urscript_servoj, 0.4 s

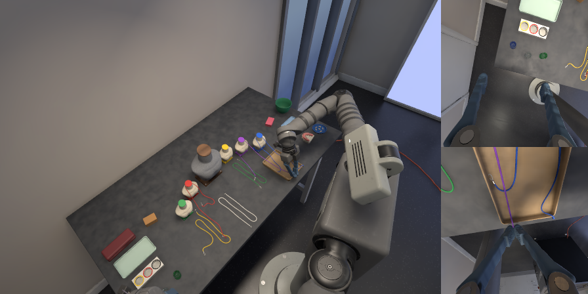R joints 82 73 -98 136 -115 103 -136, 262 -280 899, -33 9 -94, -26 -97 0, 0. L joints 81 87 -65 102 131 -118 46, 451 544 1068, 17 -2 -98, -15 -99 0, 124. Camera 158 538 1999, 37 -55 -75, -87 -49 -7
servoj([1.4255, 1.2780, -1.7028, 2.3739, -2.0148, 1.7985, -2.3670]) # right
rq_move(255) # right
servoj([1.4106, 1.5123, -1.1306, 1.7758, 2.2900, -2.0572, 0.8020]) # left
rq_move(0) # left

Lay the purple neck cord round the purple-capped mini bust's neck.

servoj([1.6225, 1.2674, -1.5687, 2.3760, -1.8939, 2.0330, -2.4321]) # right
